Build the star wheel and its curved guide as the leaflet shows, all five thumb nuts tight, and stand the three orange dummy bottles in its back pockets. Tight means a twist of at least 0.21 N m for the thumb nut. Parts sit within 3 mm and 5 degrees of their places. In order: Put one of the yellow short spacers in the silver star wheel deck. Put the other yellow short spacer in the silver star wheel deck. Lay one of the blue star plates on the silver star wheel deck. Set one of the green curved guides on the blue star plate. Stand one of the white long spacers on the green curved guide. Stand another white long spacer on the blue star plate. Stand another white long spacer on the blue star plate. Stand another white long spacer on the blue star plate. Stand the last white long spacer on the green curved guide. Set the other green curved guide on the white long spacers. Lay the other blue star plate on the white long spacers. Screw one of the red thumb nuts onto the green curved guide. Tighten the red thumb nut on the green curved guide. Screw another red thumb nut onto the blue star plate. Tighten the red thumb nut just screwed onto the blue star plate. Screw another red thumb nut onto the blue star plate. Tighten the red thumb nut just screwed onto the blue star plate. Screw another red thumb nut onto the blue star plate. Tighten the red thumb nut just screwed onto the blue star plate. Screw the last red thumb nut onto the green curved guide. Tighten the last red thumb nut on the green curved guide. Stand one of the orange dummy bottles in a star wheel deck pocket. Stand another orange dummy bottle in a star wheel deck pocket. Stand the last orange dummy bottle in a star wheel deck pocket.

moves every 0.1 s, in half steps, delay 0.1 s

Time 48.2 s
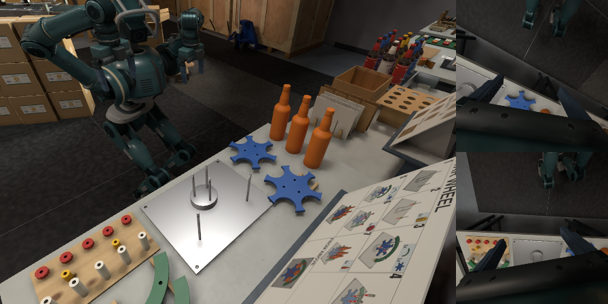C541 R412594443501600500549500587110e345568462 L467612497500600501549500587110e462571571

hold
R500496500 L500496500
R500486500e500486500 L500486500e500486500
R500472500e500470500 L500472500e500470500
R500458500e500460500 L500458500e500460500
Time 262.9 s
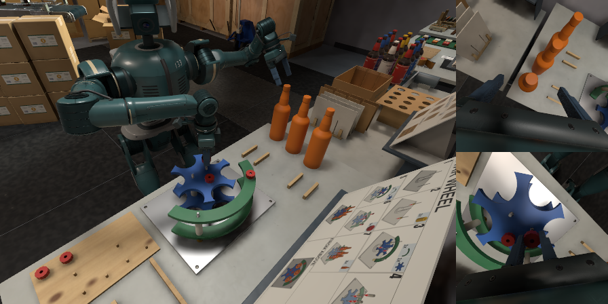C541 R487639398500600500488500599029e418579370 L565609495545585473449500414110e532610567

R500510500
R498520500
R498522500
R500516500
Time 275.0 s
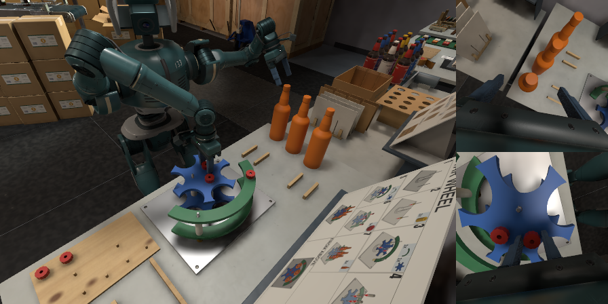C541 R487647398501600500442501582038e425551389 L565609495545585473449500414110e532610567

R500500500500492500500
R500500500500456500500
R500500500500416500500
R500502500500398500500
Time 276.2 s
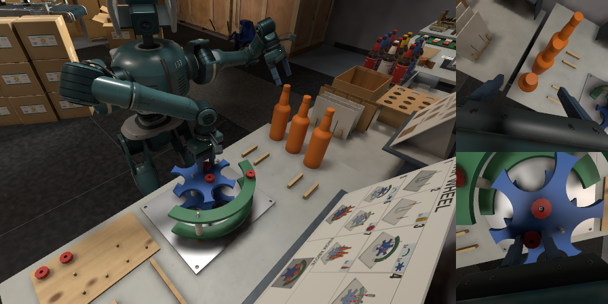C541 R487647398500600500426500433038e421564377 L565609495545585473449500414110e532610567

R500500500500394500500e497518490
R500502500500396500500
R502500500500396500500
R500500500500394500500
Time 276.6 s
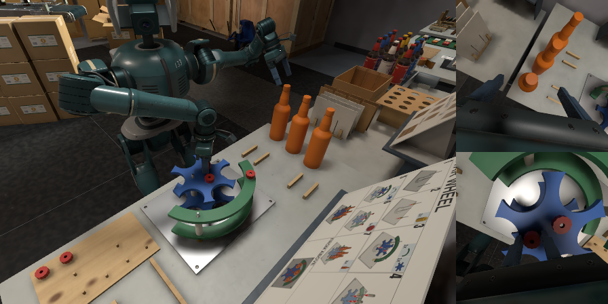C541 R487647398501600500495500400038e420568374 L565609495545585473449500414110e532610567

R500500500500394500500
R500500500500394500500e497514494
R500500500500396500500
R500500500500396500500
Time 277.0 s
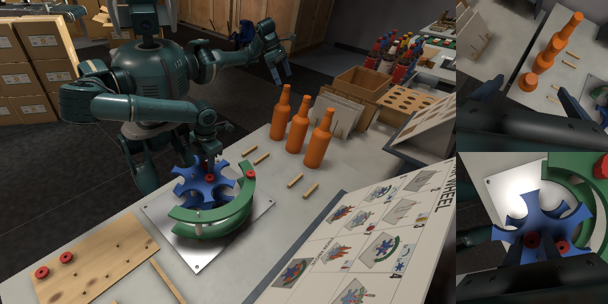C541 R487647398500600500574500433038e419573372 L565609495545585473449500414110e532610567

R500502500500394500500
R500500500500394500500
R500500500500396500500e499512496
R500500500500396500500
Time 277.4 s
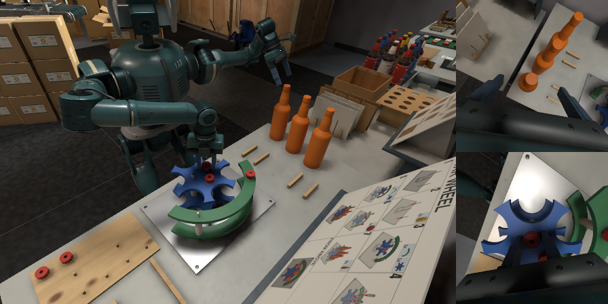C541 R487647398500600500600500505038e419577371 L565609495545585473449500414110e532610567

R500500502500394500500
R500500500500394500500
R500500500500394500500e500508498
R500500500500394500500
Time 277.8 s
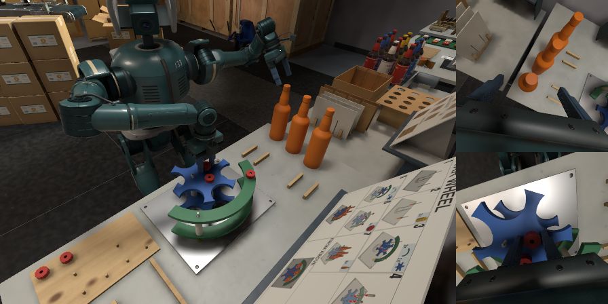C541 R487647398500600500567500574038e418580370 L565609495545585473449500414110e532610567

R500500500500402500500
R500502500500438500500
hold
R500500500
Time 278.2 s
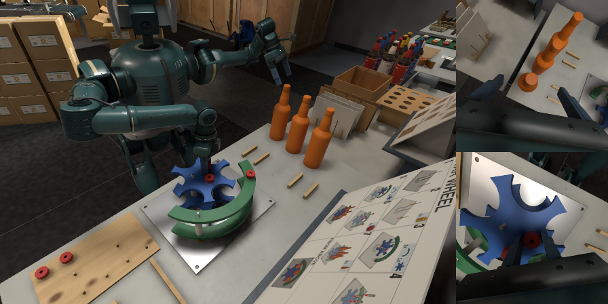C541 R487647398500600500517500599038e418582369 L565609495545585473449500414110e532610567

hold
R500500500500500500462
hold
hold
hold
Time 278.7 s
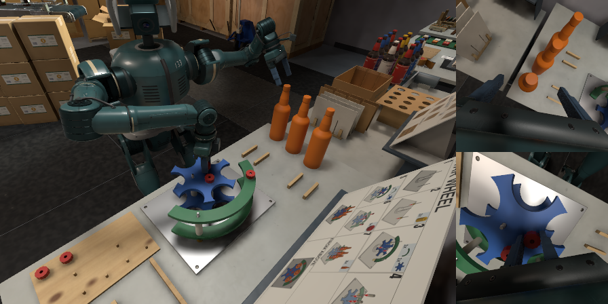C541 R487647398500600500516500599029e418582369 L565609495545585473449500414110e532610567

R500500500500508500500
R500500500500544500500
R500500500500582500500e501486504
R500500500500602500500
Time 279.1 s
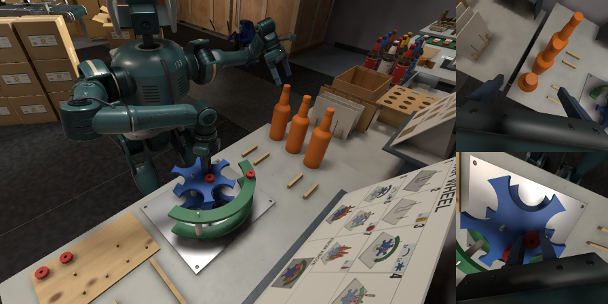C541 R487647398500600500530500596029e418582369 L565609495545585473449500414110e532610567

R500500500500606500500
R500500500500606500500
R500500500500604500500e501484504
R500500500500606500500
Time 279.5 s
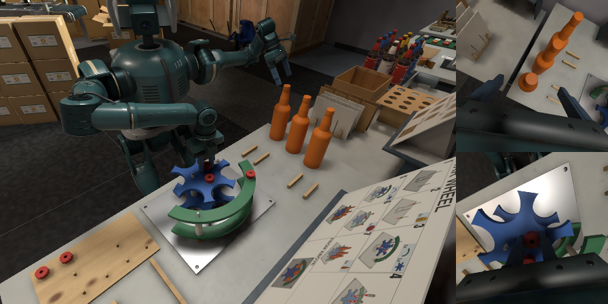C541 R487647398500600500588500548029e418579370 L565609495545585473449500414110e532611567

R500500500500606500500
R500500500500606500500e501482506
R500500500500606500500
R500500500500604500500
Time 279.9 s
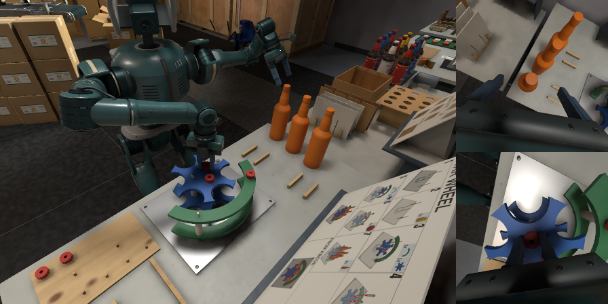C541 R487647398500600500596500472029e419576371 L565609495545585473449500414110e532610567

R500500500500606500500e501480508
R500500500500606500500
R500500500500606500500
R500500500500604500500
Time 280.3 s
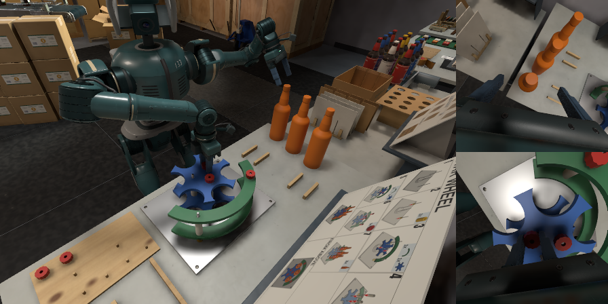C541 R487647398500600500548500412029e419572373 L565609495545585473449500414110e532610567

R500500500500606500500e502476512
R500500500500606500500
R500500500500606500500
R500500500500606500500
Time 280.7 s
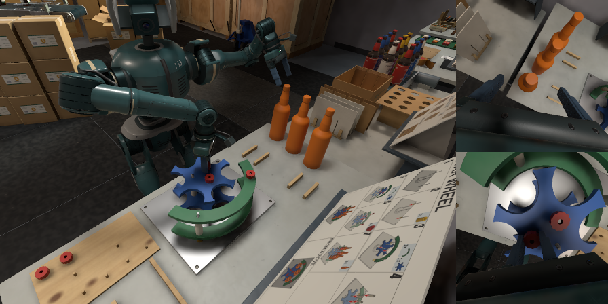C541 R487647398500600500472500404029e420567375 L565609495545585473449500414110e532611567

R500500500500606500500e506472517
R500500500500604500500
R500500500500604500500
R500500500500606500500
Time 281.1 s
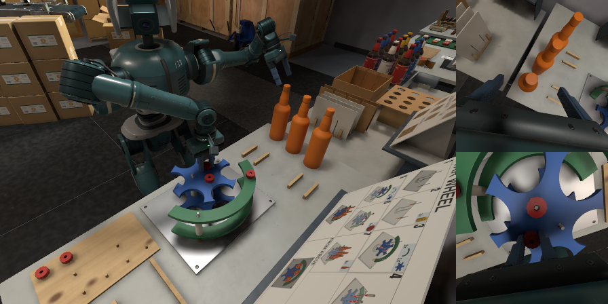C541 R487647398500600500412500452029e421562379 L565609495545585473449500414110e532610567

R500500500500606500500
R500500500500606500500
R500500500500606500500
R500500500500606500500e512468532
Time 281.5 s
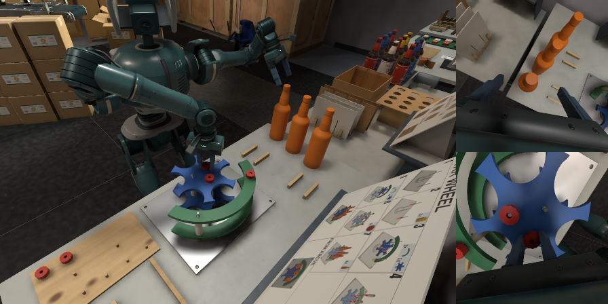C541 R487647398500600500404501528029e423557383 L565609495545585473449500414110e532610567

R500500500500598500500
R500500500500562500500
hold
hold
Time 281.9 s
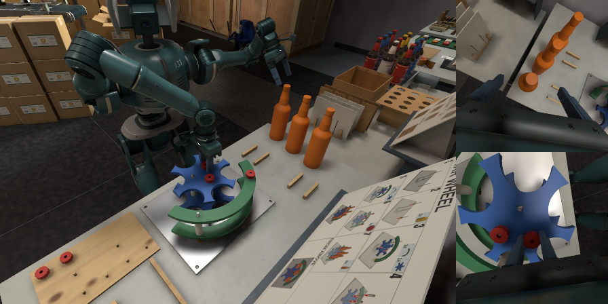C541 R487647398501600500439501579029e425552388 L565609495545585473449500414110e532610567

hold
R500500500500500500510
R500500500500500500509
hold
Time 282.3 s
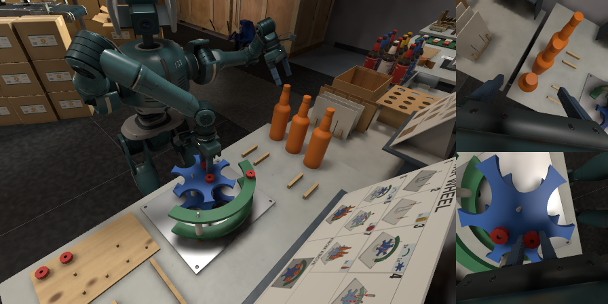C541 R487647398501600500442500582029e425551389 L565609495545585473449500414110e532610567

hold
R500500500500476500500
R500500500500434500500
R500500500500406500500
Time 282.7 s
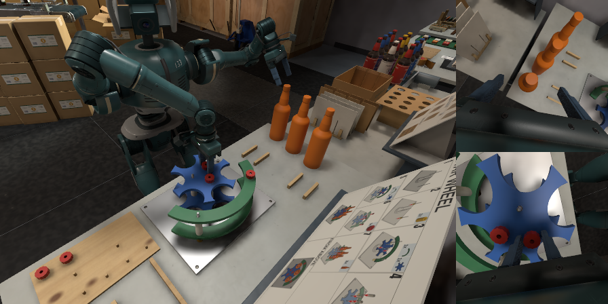C541 R487647398501600500437501578038e425552388 L565609495545585473449500414110e532610567

R500500500500396500500
R500500500500394500500
R500500500500394500500
R500502500500394500500
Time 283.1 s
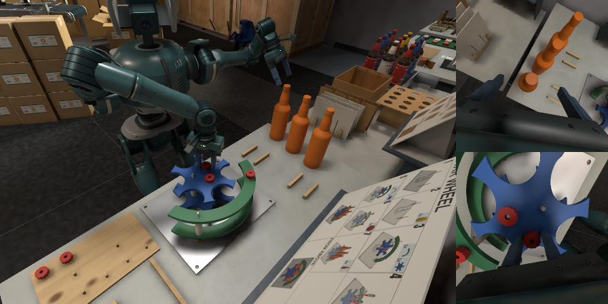C541 R487647398500600500401500515038e422558382 L565609495545585473449500414110e532610567

R500500500500396500500
R500500500500396500500
R500500500500394498500e494520487
R500500500500394498500
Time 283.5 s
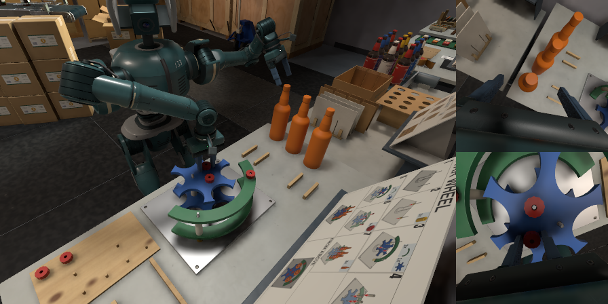C541 R487647398500600500414500449038e421564377 L565609495545585473449500414110e532610567

R500500500500396500500
R500500500500396500500
R500500500500394500500
R500500500500394500500e497520490
